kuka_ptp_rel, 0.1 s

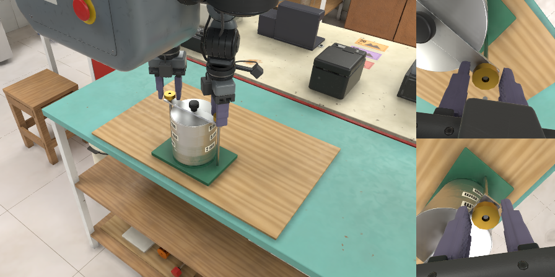R joints 88 13 -124 131 -64 -23 62, 231 -82 202, 0 0 -100, -63 -77 0, 39. L joints 87 15 -123 131 -65 -24 55, 230 88 203, 0 0 -100, -55 83 0, 39. Torso joints 645. Base. Camera -421 -533 791, 61 46 -64, 61 -80 1

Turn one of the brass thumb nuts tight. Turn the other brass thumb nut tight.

R: PTP_REL {A1 1.00, A2 -0.79, A3 -1.22, A4 -0.11, A5 1.50, A6 0.22, A7 -11.81}
L: PTP_REL {A1 -0.47, A2 0.25, A3 0.12, A4 -0.21, A5 -0.29, A6 -0.35, A7 11.41}
SET_torso({t1 1.9})
